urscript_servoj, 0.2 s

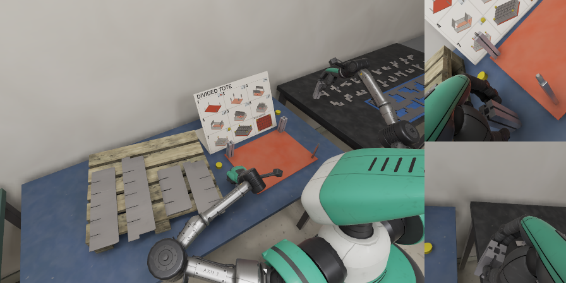R joints 119 60 -72 52 -104 72 -153, 696 -536 206, 18 24 -95, 85 -52 3, 21, tips 15 28 124, 24 64 125, 7 64 125, -10 42 56, -22 42 51. L joints 107 55 -80 136 59 -83 71, 475 87 64, 2 -1 -100, -98 20 -2, 39, tips 15 -21 124, 24 -74 126, 6 -76 125, -10 -41 65, -21 -39 59. Torso joints 103. Base. Camera 76 431 858, 61 -33 -72, -48 -88 -1
servoj([2.0781, 1.0406, -1.2541, 0.9005, -1.8101, 1.2552, -2.6705]) # right
rq_move(198) # right
set_thumb([0.015, 0.028, 0.124]) # right
set_index([0.024, 0.064, 0.125]) # right
set_middle([0.007, 0.064, 0.125]) # right
set_ring([-0.010, 0.042, 0.056]) # right
set_little([-0.022, 0.042, 0.051]) # right
servoj([1.8747, 0.9526, -1.4038, 2.3783, 1.0321, -1.4494, 1.2315]) # left
rq_move(151) # left
set_thumb([0.015, -0.021, 0.124]) # left
set_index([0.024, -0.074, 0.126]) # left
set_middle([0.006, -0.076, 0.125]) # left
set_ring([-0.010, -0.041, 0.065]) # left
set_little([-0.021, -0.039, 0.059]) # left
set_torso([0.103])
set_base([0.000, 0.000, 0.0000])

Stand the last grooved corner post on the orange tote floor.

rq_move(238) # right
set_thumb([0.016, 0.039, 0.121]) # right
set_index([0.023, 0.058, 0.123]) # right
set_middle([0.006, 0.059, 0.123]) # right
set_little([-0.021, 0.041, 0.052]) # right
servoj([1.8730, 0.9515, -1.4052, 2.3786, 1.0278, -1.4486, 1.2343]) # left
set_thumb([0.015, -0.020, 0.124]) # left
set_index([0.024, -0.073, 0.126]) # left
set_middle([0.006, -0.074, 0.125]) # left
set_ring([-0.010, -0.041, 0.066]) # left
set_little([-0.021, -0.039, 0.060]) # left
